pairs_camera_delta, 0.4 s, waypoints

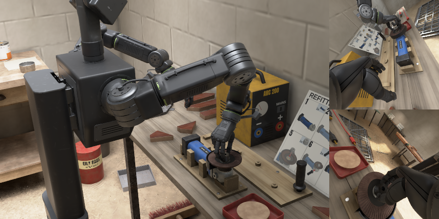R 205 153 1416, 6 91 41, -66 34 -67, 22, tips 12 22 104, 20 57 105, 5 57 104, -8 33 51, -17 33 46. L 60 -23 1691, 5 91 41, -84 -18 52, 62, tips 13 -2 104, 17 -76 105, 3 -77 105, -10 -77 102, -23 -76 91. Base. Camera 856, -5 -91 -41

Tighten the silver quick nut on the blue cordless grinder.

R: position x=+0 y=+0 z=-1 rotation rx=+3.6 ry=+53.7 rz=+24.0 grip=-14 thumb thumb_x=+3 thumb_y=+19 thumb_z=-6 index index_x=-1 index_y=-8 index_z=-3 middle middle_x=+0 middle_y=-8 middle_z=-3 ring ring_x=+0 ring_y=+1 ring_z=-3 little little_x=+0 little_y=+1 little_z=-2 | L: position x=+0 y=+0 z=-1 rotation rx=+0.3 ry=-0.3 rz=+0.0 grip=+1 thumb thumb_x=+0 thumb_y=+0 thumb_z=+0 index index_x=+0 index_y=+0 index_z=+0 ring ring_x=+0 ring_y=+0 ring_z=+0 little little_x=+0 little_y=-2 little_z=-1 | base forward=+0 left=+0 turn_left=+0.0
